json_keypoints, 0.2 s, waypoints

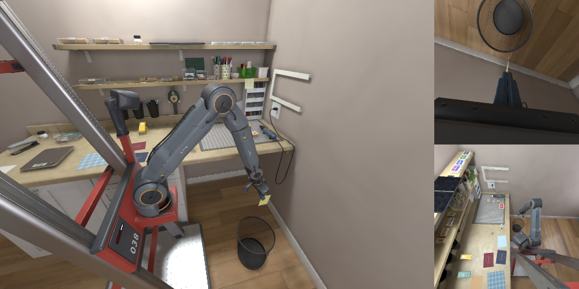R 678 76 578, 36 5 -93, -21 98 -3, 0. Camera 262 -495 1351, 19 84 -51, 97 -22 -1
{"arm": {"points": [634.6, 70.4, 690.3, 680.0, 66.4, 578.8, 675.7, 86.0, 578.2]}}

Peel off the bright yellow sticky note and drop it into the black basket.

{"arm": {"points": [648.6, 57.9, 632.5, 674.5, 51.1, 515.1, 671.8, 71.1, 515.0]}}
